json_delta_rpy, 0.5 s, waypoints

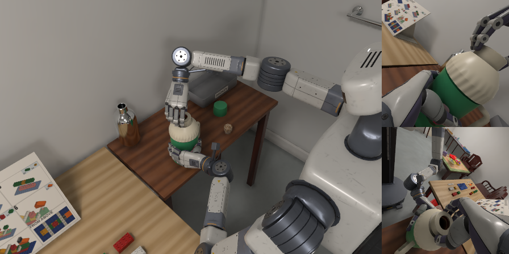R 615 26 231, 0 0 -100, -55 83 0, 57, tips 16 10 124, 21 83 126, 4 81 126, -12 75 122, -28 78 109. L 609 27 87, 81 -54 -25, -56 -83 -2, 96, tips 18 13 123, 23 -109 121, 6 -108 125, -11 -107 122, -28 -105 102. Base. Camera 8 562 1010, 51 -48 -72, -71 -70 -3

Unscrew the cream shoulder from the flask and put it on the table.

{"right": {"position": {"x": 1.1, "y": -0.6, "z": -0.7}, "rotation": {"roll": -0.1, "pitch": 0.3, "yaw": -44.5}, "grip": 0.73, "thumb": {"thumb_x": -1.0, "thumb_y": -5.8, "thumb_z": 0.1}, "index": {"index_x": -0.1, "index_y": 6.1, "index_z": 0.0}, "middle": {"middle_x": -0.1, "middle_y": 7.5, "middle_z": -1.0}, "ring": {"ring_x": 0.0, "ring_y": 15.0, "ring_z": 0.0}, "little": {"little_x": 0.0, "little_y": 13.0, "little_z": -1.0}}, "left": {"position": {"x": -0.7, "y": -0.5, "z": -6.3}, "rotation": {"roll": -0.6, "pitch": 1.0, "yaw": -0.1}, "grip": 0.95, "thumb": {"thumb_x": -3.2, "thumb_y": -43.0, "thumb_z": 1.0}, "index": {"index_x": -2.2, "index_y": 35.0, "index_z": 5.0}, "middle": {"middle_x": -0.2, "middle_y": 25.9, "middle_z": 0.9}, "ring": {"ring_x": 0.3, "ring_y": 15.0, "ring_z": 3.0}}}
